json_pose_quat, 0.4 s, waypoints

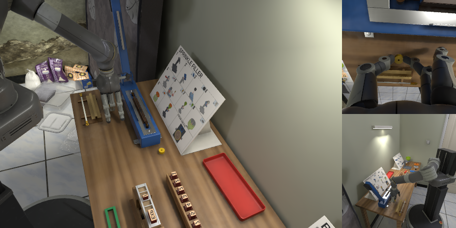R 514 -30 40, -1 0 -100, -64 -77 1, 18, tips 0 -23 175, 30 102 174, 0 19 177, -30 94 176. Base. Camera -217 -700 868, 67 32 -67, 48 -88 6
{"arm": {"position": [0.514, -0.030, 0.040], "rotation": [0.002, 0.940, -0.340, -0.002], "gripper": 0.018, "thumb": [0.000, -0.023, 0.175], "index": [0.030, 0.102, 0.174], "middle": [0.000, 0.019, 0.177], "ring": [-0.030, 0.094, 0.176]}, "base": [0.000, 0.000, 0.000]}

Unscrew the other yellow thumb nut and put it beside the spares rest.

{"arm": {"position": [0.514, -0.030, 0.023], "rotation": [0.002, 0.940, -0.341, -0.001], "gripper": 0.004, "thumb": [0.000, -0.010, 0.170], "index": [0.030, 0.108, 0.170], "middle": [0.000, 0.001, 0.170]}}
